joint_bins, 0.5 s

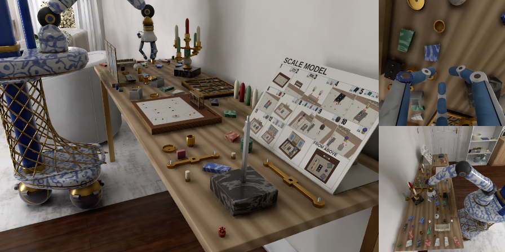R joints -4 44 -19 91 17 48 -15, 565 -78 876, -1 0 -100, 100 -10 -1, 32, tips 0 -23 146, 21 12 146, -21 12 146. Torso joints 538. Base. Camera 78 -1838 1231, 35 84 -40, 92 -39 0

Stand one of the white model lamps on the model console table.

84 142 129 114 132 129 190 53 128 127 129 128 128 129 128 128 129 128 128 128 128
